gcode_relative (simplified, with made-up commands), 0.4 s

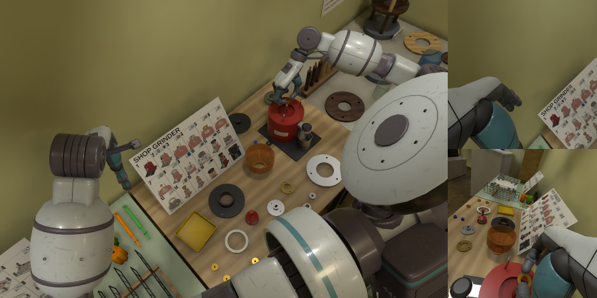R 666 -171 213, -21 0 -98, -1 100 0, 9, tips 24 36 134, 26 75 136, 9 56 79. L 517 480 509, 0 0 -100, -100 0 0, 119, tips 21 14 152, 30 -130 154, 6 -130 154. Base. Camera -4 361 1208, 51 -18 -85, -45 -89 -9

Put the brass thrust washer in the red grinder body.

T1 G91 G1 X-0.6 Y0.8 Z-8.9 A0.0 B0.0 C0.0 S0.0
